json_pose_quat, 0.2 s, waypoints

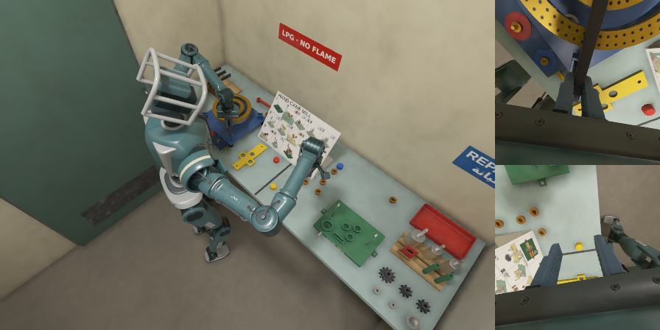R 415 -379 1173, 0 0 -100, -95 -33 0, 46. L 323 183 996, 0 0 -100, 87 -50 0, 12. Base. Camera -44 -806 2153, 24 50 -83, 89 -45 -2
{"right": {"position": [0.415, -0.379, 1.173], "rotation": [0.000, 0.815, -0.580, 0.002], "gripper": 0.046}, "left": {"position": [0.323, 0.183, 0.996], "rotation": [0.000, 0.865, 0.502, -0.001], "gripper": 0.012}, "base": [0.000, 0.000, 0.000]}

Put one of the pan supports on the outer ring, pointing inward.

{"left": {"position": [0.323, 0.183, 0.991], "rotation": [0.000, 0.865, 0.502, 0.000], "gripper": 0.000}}
